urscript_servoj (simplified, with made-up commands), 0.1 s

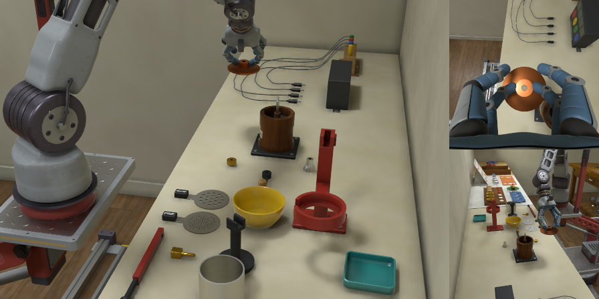R joints -55 28 104 58 29 3, 565 602 1056, -6 63 -77, 100 8 -1, 44, tips 19 -30 147, 18 30 146, -18 21 146, -18 -21 146. Torso joints 435. Camera 855 -997 1619, -19 86 -47, 98 21 0
servoj([-0.9606, 0.4863, 1.8123, 1.0128, 0.5057, 0.0518])
rq_move(166)
set_thumb([0.019, -0.030, 0.147])
set_index([0.018, 0.030, 0.146])
set_middle([-0.018, 0.021, 0.146])
set_ring([-0.018, -0.021, 0.146])
set_torso([0.435])

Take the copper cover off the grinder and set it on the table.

servoj([-0.9993, 0.5530, 1.8318, 1.1580, 0.4629, -0.1091])
set_thumb([0.019, -0.030, 0.146])
set_index([0.018, 0.031, 0.146])
set_middle([-0.018, 0.003, 0.139])
set_ring([-0.018, -0.002, 0.139])
